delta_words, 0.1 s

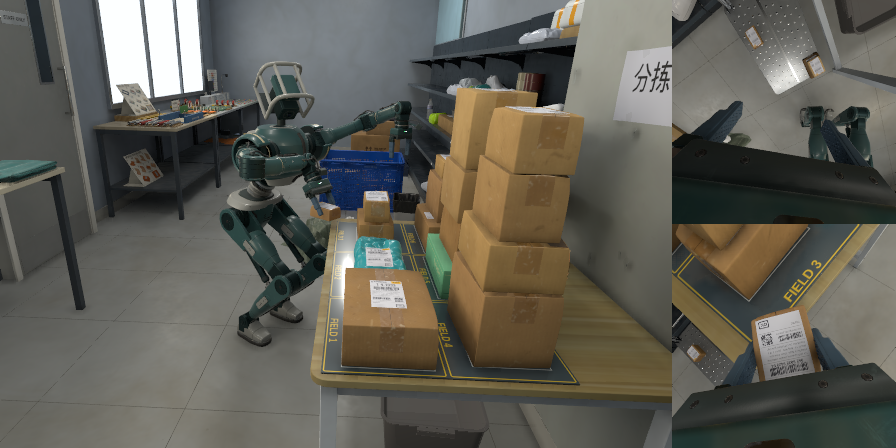R -21 525 1623, 42 82 -38, -66 0 -75, 70. L 306 372 2031, 0 100 0, -71 0 -71, 110. Base. Camera 1307, 1 34 94, 100 -3 0

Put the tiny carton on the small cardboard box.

R up 23 tipaway 0 close 6 L right 0 B500500500
